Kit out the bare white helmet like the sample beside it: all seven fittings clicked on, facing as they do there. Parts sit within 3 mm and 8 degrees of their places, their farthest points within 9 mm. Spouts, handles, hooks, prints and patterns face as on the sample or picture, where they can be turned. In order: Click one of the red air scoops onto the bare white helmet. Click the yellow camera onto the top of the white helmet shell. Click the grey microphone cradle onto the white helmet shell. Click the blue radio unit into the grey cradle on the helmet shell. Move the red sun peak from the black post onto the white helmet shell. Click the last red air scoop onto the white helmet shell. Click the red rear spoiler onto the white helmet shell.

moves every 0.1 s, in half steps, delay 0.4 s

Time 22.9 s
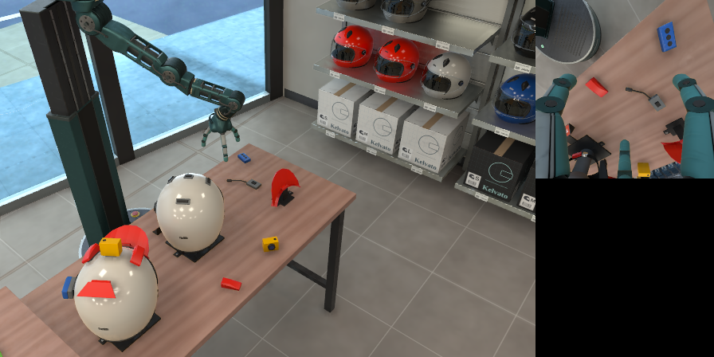C538 R449811705500600500596500471148t500416653i573542653m427542653e406728714

hold
R499502499500496500500t500506500i495497500m505497500
R499504496499490499500t500512500i490494500m510494500
R498508494500482497500t500511500i490494500m510494500
R496512493500474497500t500509500i491495500m509495500
R495512491500470497500t500506500i491495500m509495500
R494512490500466497500t500505500i491495500m509495500
R491514490499462499500t500505500i491495500m509495500
R491512490499460499500t500507500i491495500m509495500
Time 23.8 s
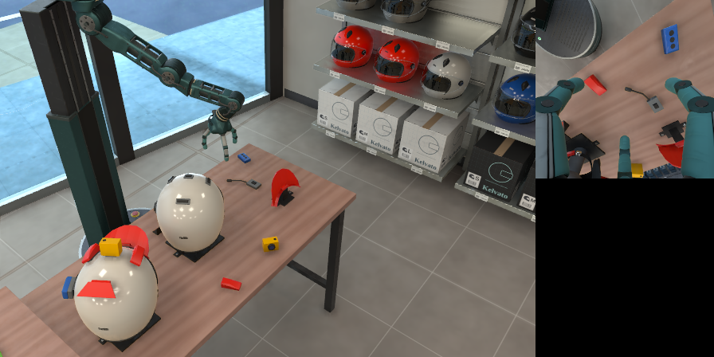C538 R448812704501600500598499480127t500428653i562536653m438536653e406729714

R489510491500462500500t500508500i490494500m510494500
R488508492500462500500t500508500i490494500m510494500
R488508492500462500500t500508500i490494500m510494500
R485506495499462501500t500508500i490494500m510494500
R483504493499462501500t500508500i489494500m511494500
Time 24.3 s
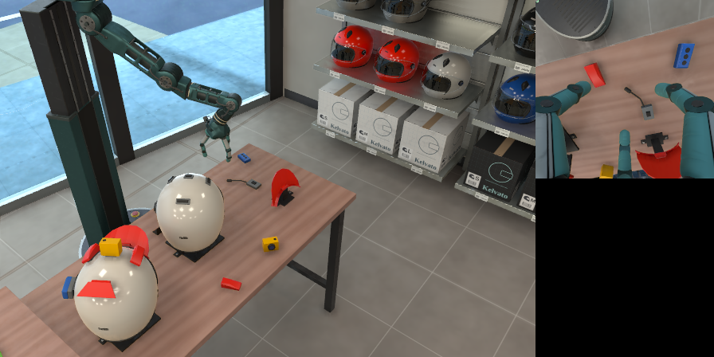C538 R446816701503600501599497514100t500438653i549528653m451528653e402735716

R482502495499462501500t500510500i495497500m505497500
R481498493499460501500t500512500i495497500m505497500
R481496493499460501500t500512500
R479500495499462501500t500505499i492495498m508495498
R478504493499462499500t500515495i479488491m521488491
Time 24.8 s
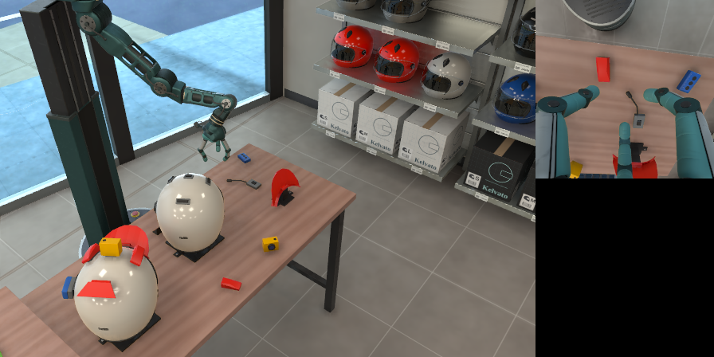C538 R442817699501600502588498548068t500451653i533519653m467519653e395742719

R476510492499462499500t500504499i497498499m503498499
R475518493499462499500t500500501i507504502m493504502
R476524494500462500500
R476530494500462500500
R478536493499462499500
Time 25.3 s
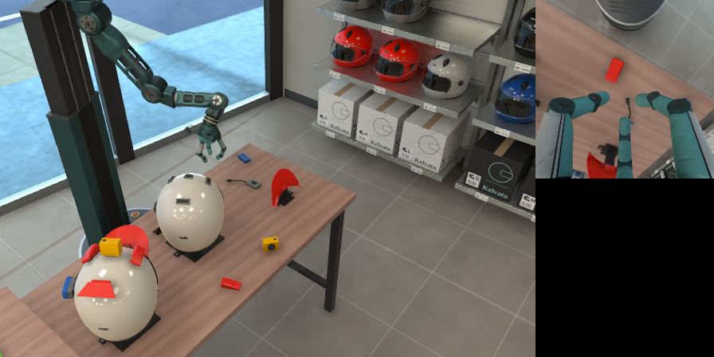C538 R437817697501600501564499577033t500469650i519511649m481511649e384751721

R478540493497462500500
R479542495499466501500
R482546497499470501500
R486546499499478499500
R492542499499486499500
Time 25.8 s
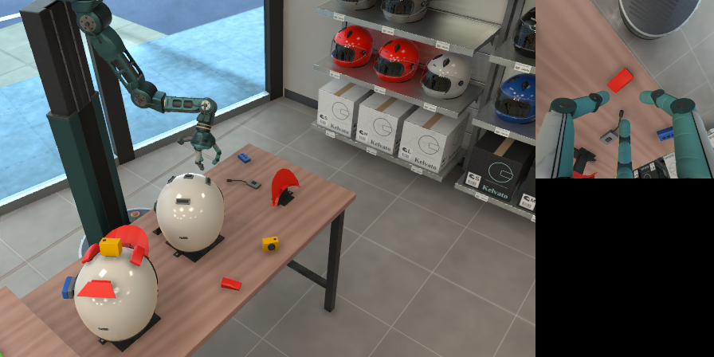C538 R430825695501600501533499594052t500466652i529517652m471517652e373758723

R494530500500494500500
R497514500500498500500
R500502500
hold
hold
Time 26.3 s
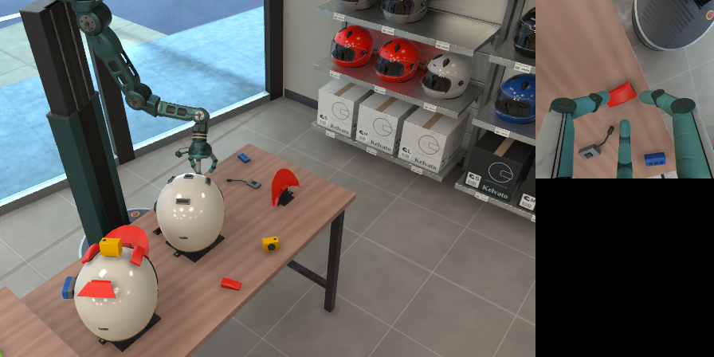C538 R426837695500600500512500599052t500466652i530517652m470517652e366761724

R500508500
R500522500
R500534500
R499538501
R501534501
R501526501
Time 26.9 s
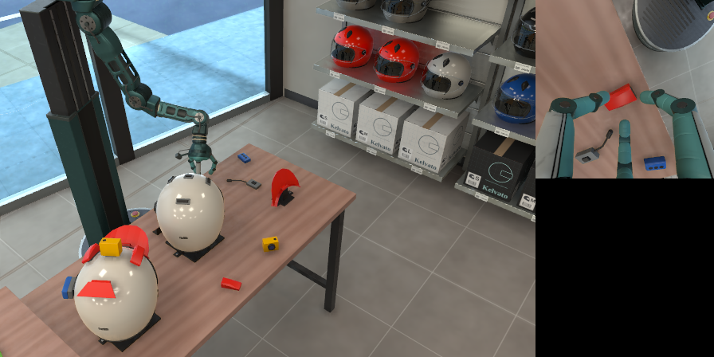C538 R426839695500600500512500599052t500466652i530517652m470517652e367760724

R500516500
hold
hold
hold
Rt500506500i495497500m505497500
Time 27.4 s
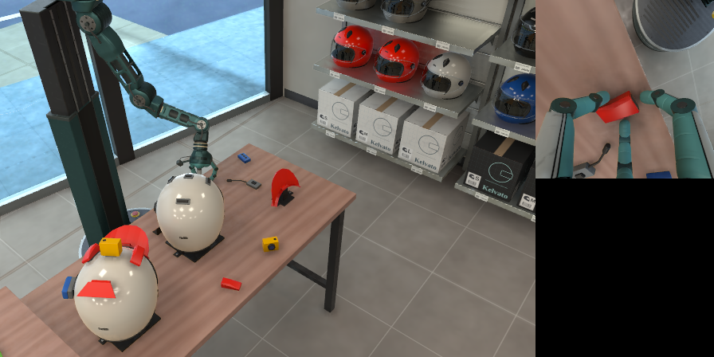C538 R426847695500600500512500599052t500466652i530517652m470517652e371759723

Rt500512500i491495500m510494500
Rt500511500i490494500m510494500
Rt500504499i495497499m505497499
Rt500513494i484491492m517490491
Rt500523488i474485483m529483482
Rt500518491i480488488m523487487
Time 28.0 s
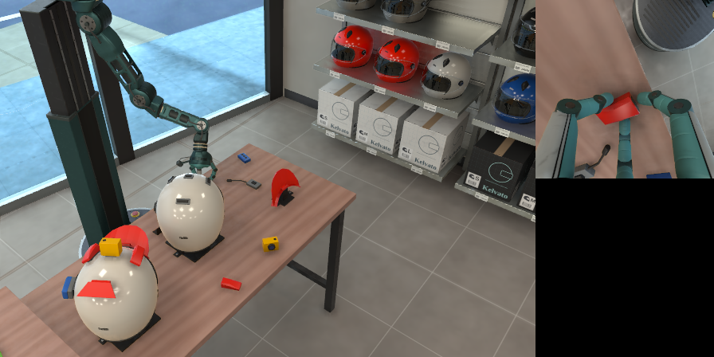C538 R426848695500600500512500599038t500474653i524514652m476514653e371759723

Rt500517492i481489490
hold
hold
R501486499
R501472499500502500500
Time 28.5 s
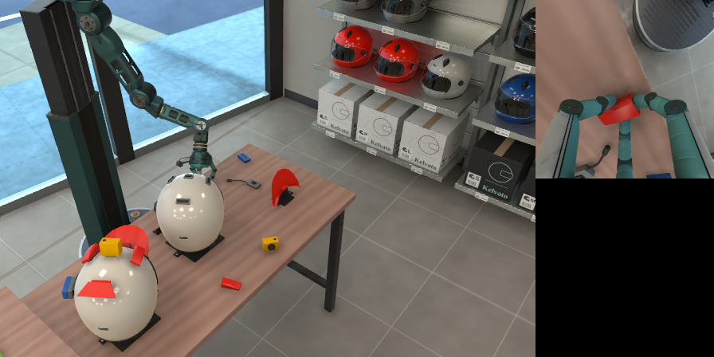C538 R426848695500600500512500599031t500476651i520511651m478513652e371759723

R502456496500504497500
R498440491500506497500
R488424481501512492500
R482412471501520486500t500520491i479488488m525484485
R472408463502526482500t500522489i476486485m528482482
R469406456503530482500t500525487i473484483m531481479
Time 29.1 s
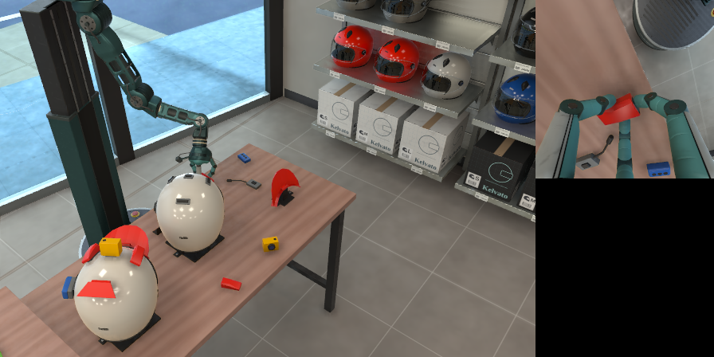C538 R427841694501600500513500599031t500476651i520511651m478513652e368760724

R465410448501530480500m531481479
R466416444501530477500m531481479
R472426439503532479500m530481479
R480434435503532479500m530481479
R484438431501532480500m530480479
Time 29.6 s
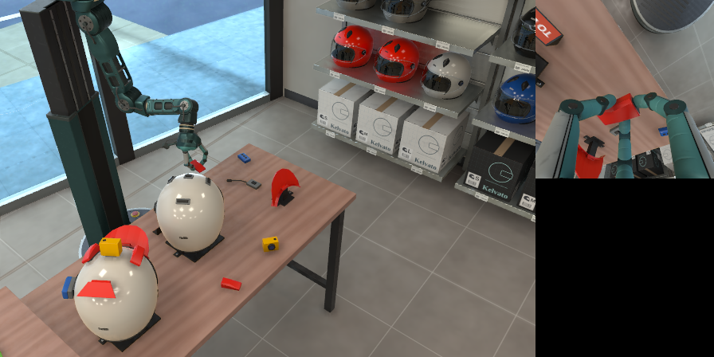C538 R421817685516599499534495594031t500476651i519511650m478513651e356764724

R484442428501532480500t500522489i476486486m528482482
R485444425500532482500t500517492i483490491m521485488
R480444424500532482500m521485488
R476446422498532480500m521485488
R472448420498532480500m521485487
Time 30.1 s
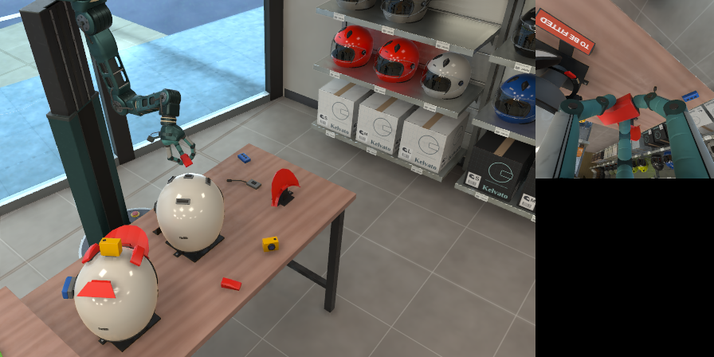C538 R415797668535594494558484580031t500476651i519511650m478512651e353764720

R469448420498532480500m521485487
R468450422497532481500m521484487
R469460429497528484500m521484487
R474472438497522487500m521484487
R487488452498516491500m521484487
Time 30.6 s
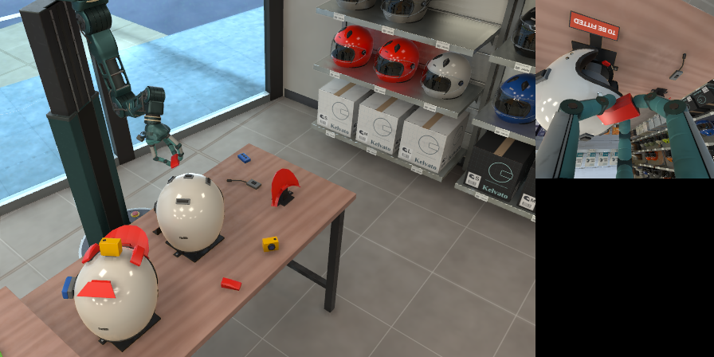C538 R409782646548586481575472560031t500476651i520511650m478513651e355762711

R498502464498512494500m521484487
R502504482m521484487
Rm521484487
R500500500m521484487
Rm521484487
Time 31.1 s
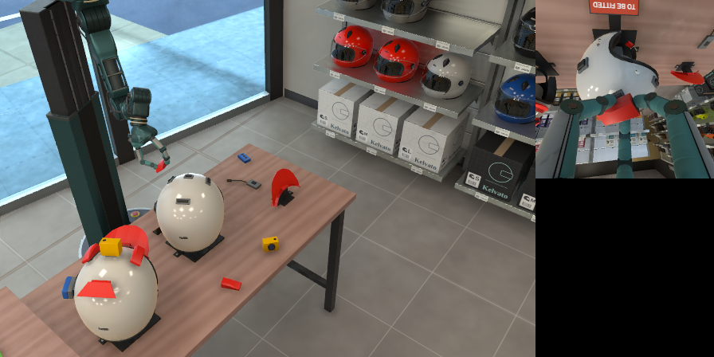C538 R403775629553579468582463544031t500476651i520511650m478513651e356759702

R500502500m521483487
R506510498m521483487
R513518494m521483487
R517524493m521483487
R518524490i483490492m520483487
R515522492m521483487
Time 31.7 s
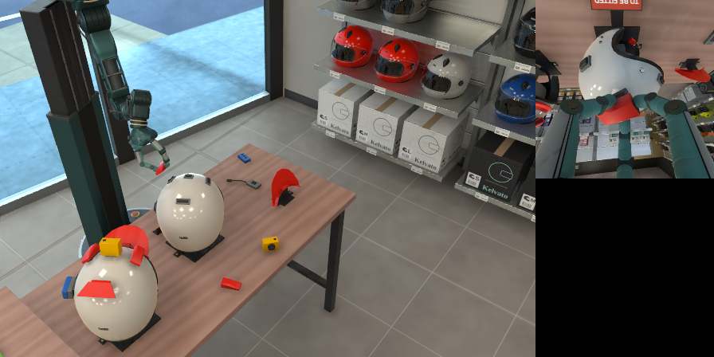C538 R403776628553578467582463543031t500476651i520511650m478513651e356759701

R512516495m521483487
R509510495m521483487
R506508495m521483487
R506508498m521483487
R506506498m521483487
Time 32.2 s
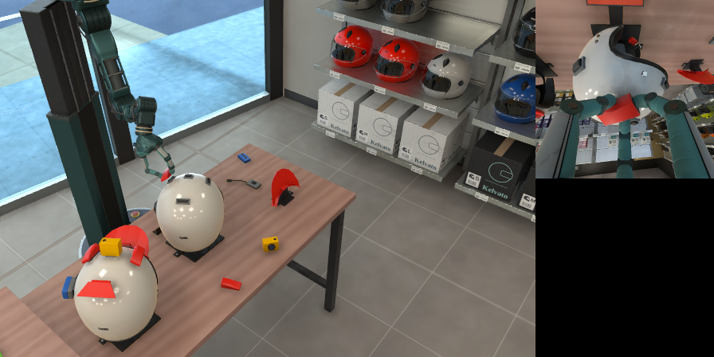C538 R407782625553578467582463543031t500476651i520511651m478513651e357758701

Rt499520490i480488489m524481484
Rt499519490i481489490m522481485
Rt499519491m522482486
Rt499521489i479487488m525480483
R501504499501500499500t499525486i474485484m529478478
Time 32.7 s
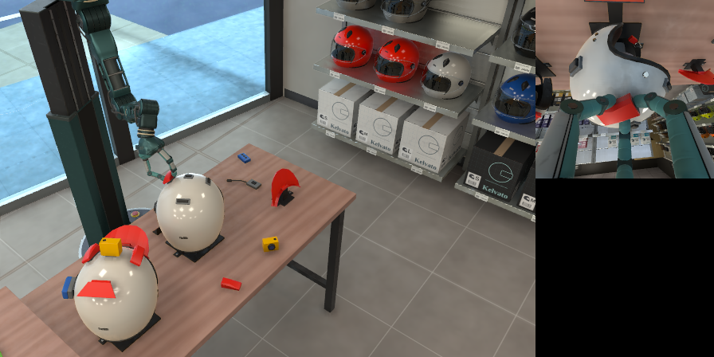C538 R409783624553578467582462543031t500476651i520511651m478513651e358758700

R504508496504498499500t499525486m529478478
R507514493508496501500m529478478
R513520491511494503500t499525487m529478479
R518526490512494508500m529478480
R518530490511496509500t500523488i472484481m530482481
R520532490511498509500
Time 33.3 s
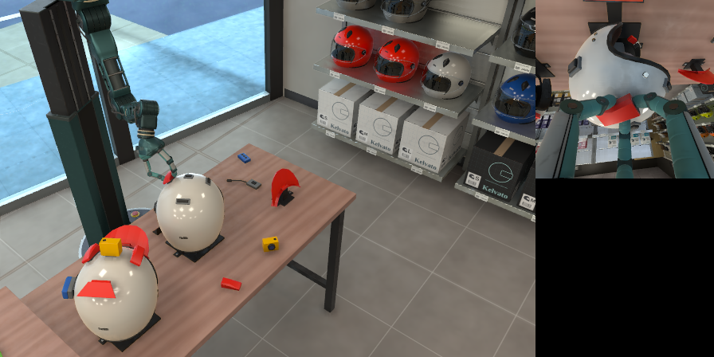C538 R409784624554578468582462543031t500477651i520511651m478512651e358758700

R520534490
hold
hold
R509520495497500497500
R501508499489504491500
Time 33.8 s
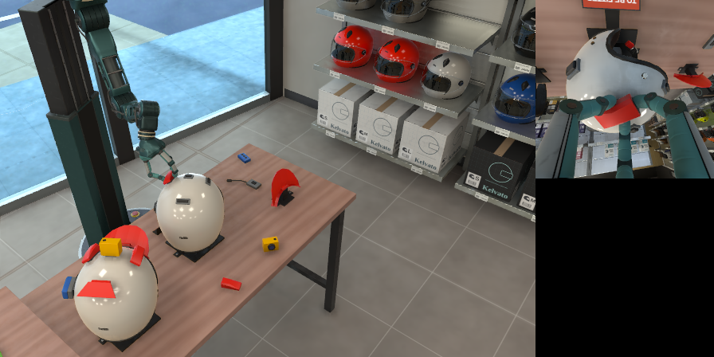C538 R409784624551582475582462543030t500477650i519511650m479512649e361755695

R499502501491506492500
R496496504493504498500
R496494504
Rt500522490i476486485m528484483
Rt500523489i474485484m530483482
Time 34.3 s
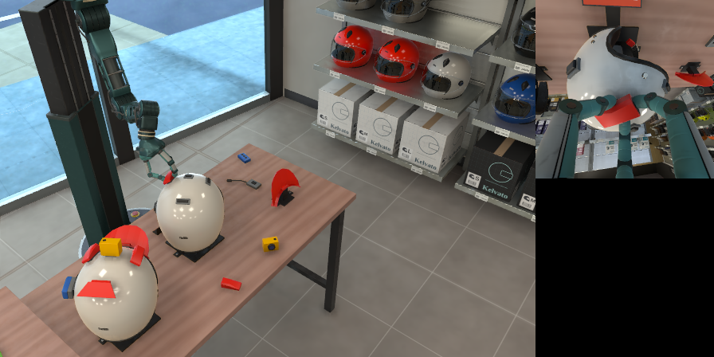C538 R409784624553579470582462543030t500477650i519511650m478513650e359757698

Rt500524488i473484482m531482480
R496496501t500519492i479488488m524486487
R497498500t500506498i492496497m509495497
R500502500t500499500i501500500m499500500
R500502500t500499500
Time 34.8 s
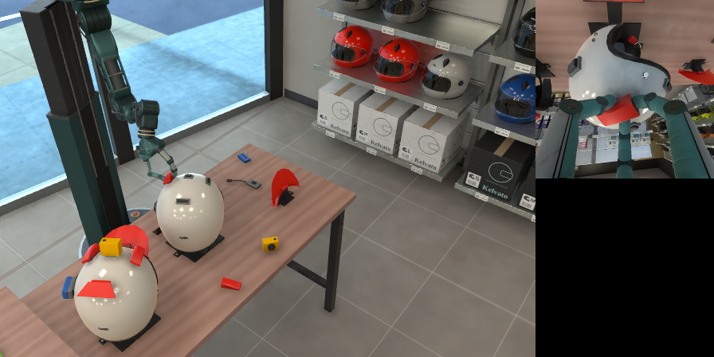C538 R409784624553578467582462543031t500476651i519511650m478513651e358758700

R497500500t500499499i501501499m499501499
R493490504t500498499i501501499m499501499
R485478510500502500500i501501500
R479464521500506497500t500492501i508505501m494504500
R478460533502512493500t500491502i509505502m494504502
